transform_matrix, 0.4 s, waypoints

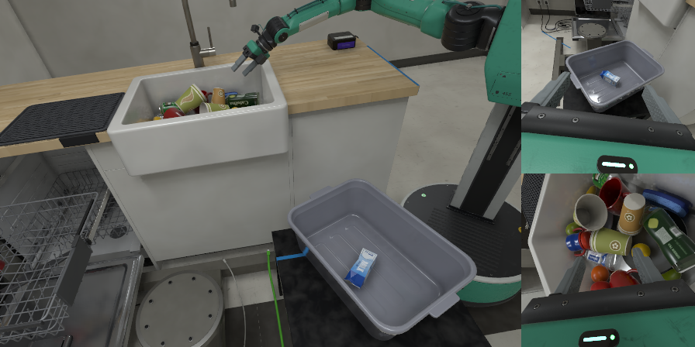R 365 -939 973, 51 -57 -64, -82 -11 -56, 72. L 444 111 919, 47 -79 -39, -87 -49 -5, 110. Camera 1222 -116 1426, -56 -52 -65, -61 79 -10
right matrix: -0.252 -0.822 0.510 0.365 -0.812 -0.107 -0.574 -0.939 0.527 -0.559 -0.640 0.973; gripper: 0.072
left matrix: 0.152 -0.871 0.468 0.444 -0.364 -0.489 -0.792 0.111 0.919 -0.050 -0.391 0.919; gripper: 0.110

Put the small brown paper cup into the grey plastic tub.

right matrix: -0.407 -0.824 0.394 0.345 -0.788 0.099 -0.608 -1.018 0.462 -0.558 -0.690 0.937
left matrix: 0.151 -0.871 0.468 0.444 -0.364 -0.489 -0.793 0.112 0.919 -0.050 -0.390 0.918
